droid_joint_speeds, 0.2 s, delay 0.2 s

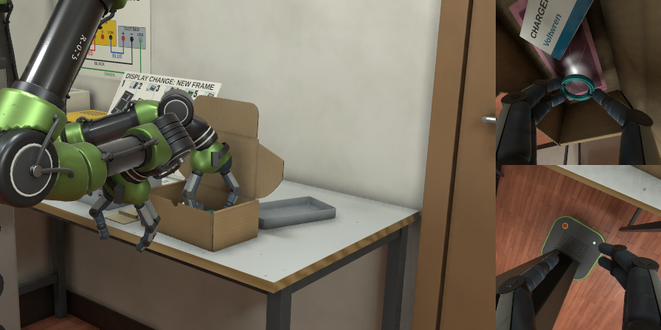R joints -13 -44 136 50 -98 69, 175 -82 52, 12 25 -96, 57 -81 -14, 58, tips 0 -38 145, 12 37 147, -12 37 147. L joints -42 -1 110 -2 -68 -163, 398 -90 55, -8 -14 -99, 88 -48 0, 41, tips 0 29 144, 12 -32 146, -12 -26 146. Torso joints 593. Base. Camera -547 -1088 494, 71 67 -24, 69 -72 3

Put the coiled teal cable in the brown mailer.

[0.01, 0.00, 0.00, 0.00, -0.01, 0.00, 0.54, 0.000, 0.000, 0.000, 0.000, 0.000, 0.000, 0.000, 0.000, 0.000, 0.00, 0.00, 0.00, 0.00, 0.00, 0.00, 0.79, 0.000, 0.000, 0.000, 0.000, 0.000, 0.000, 0.000, 0.000, 0.000, 0.000, 0.000, 0.000, 0.00]
